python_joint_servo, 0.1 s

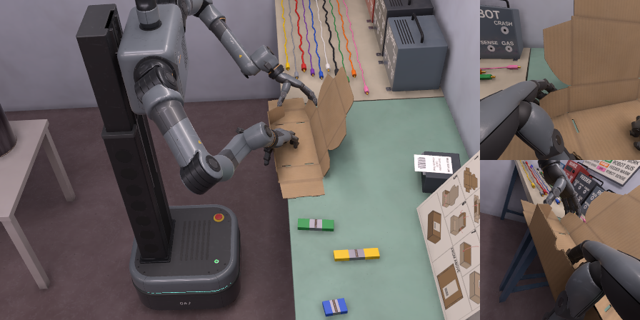R joints 36 65 -83 123 12 -28 53, 419 -58 810, 2 13 -99, 66 75 11, 96, tips 17 -16 121, 29 102 125, 6 110 123, -18 102 121. L joints 14 69 -57 118 10 -21 105, 492 138 846, 3 -65 -76, -99 -10 5, 96, tips 15 14 120, 31 -120 113, 6 -108 122, -19 -114 117. Torso joints 683. Base. Camera 404 -1509 2181, -6 72 -69, 100 1 -7
right.servo_j([0.622, 1.132, -1.449, 2.146, 0.205, -0.486, 0.922])
right.gripper.move(0.096)
right.move_thumb(0.017, -0.016, 0.121)
right.move_index(0.029, 0.102, 0.125)
right.move_middle(0.006, 0.110, 0.123)
right.move_ring(-0.018, 0.102, 0.121)
left.servo_j([0.239, 1.209, -0.993, 2.058, 0.179, -0.371, 1.832])
left.gripper.move(0.096)
left.move_thumb(0.015, 0.014, 0.120)
left.move_index(0.031, -0.120, 0.113)
left.move_middle(0.006, -0.108, 0.122)
left.move_ring(-0.019, -0.114, 0.117)
torso.move(0.683)
base.move(0.000, 0.000, 0.000)

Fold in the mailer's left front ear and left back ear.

right.servo_j([0.670, 1.117, -1.492, 2.131, 0.277, -0.501, 0.898])
right.move_thumb(0.017, -0.015, 0.121)
right.move_index(0.029, 0.104, 0.124)
right.move_middle(0.006, 0.107, 0.124)
right.move_ring(-0.017, 0.101, 0.121)
left.servo_j([0.257, 1.180, -1.003, 2.058, 0.180, -0.402, 1.828])
left.move_thumb(0.016, 0.006, 0.122)
left.move_index(0.031, -0.113, 0.117)
left.move_middle(0.006, -0.103, 0.125)
left.move_ring(-0.019, -0.111, 0.119)
base.move(0.000, 0.000, -0.001)
